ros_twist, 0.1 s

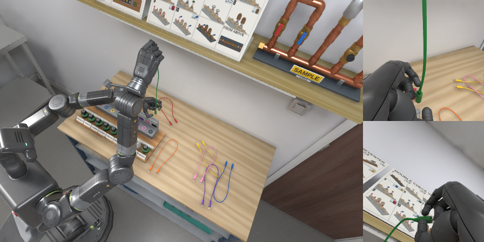R 652 -218 1544, 95 24 -17, 16 4 99, 1, tips 17 34 107, 18 57 108, 6 45 63, -10 43 56, -22 42 51. L 691 -187 1086, 2 -68 -73, -100 2 -4, 25, tips 16 -19 106, 16 -75 108, 6 -43 74, -10 -40 66, -22 -39 60. Base. Camera 193 -649 2035, 48 29 -83, 63 -77 10

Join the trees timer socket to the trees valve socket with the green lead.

right_twist: {linear: {x: 0.000, y: 0.000, z: 0.000}, angular: {x: 0.00, y: 0.00, z: 0.00}}
right_gripper: {position: 0.000}
right_thumb: {thumb_x: 0.000, thumb_y: 0.000, thumb_z: 0.000}
right_index: {index_x: 0.000, index_y: 0.000, index_z: 0.000}
right_middle: {middle_x: 0.000, middle_y: 0.000, middle_z: 0.000}
right_ring: {ring_x: 0.000, ring_y: 0.000, ring_z: 0.000}
right_little: {little_x: 0.000, little_y: 0.000, little_z: 0.000}
left_twist: {linear: {x: 0.025, y: 0.024, z: -0.022}, angular: {x: 0.13, y: -0.04, z: 0.00}}
left_gripper: {position: 0.022}
left_thumb: {thumb_x: -0.001, thumb_y: -0.025, thumb_z: -0.004}
left_index: {index_x: 0.002, index_y: 0.033, index_z: -0.001}
left_middle: {middle_x: 0.000, middle_y: 0.000, middle_z: 0.000}
left_ring: {ring_x: 0.000, ring_y: 0.000, ring_z: 0.000}
left_little: {little_x: 0.000, little_y: 0.000, little_z: 0.000}
cmd_vel: {linear: {x: 0.000, y: 0.000}, angular: {z: 0.00}}
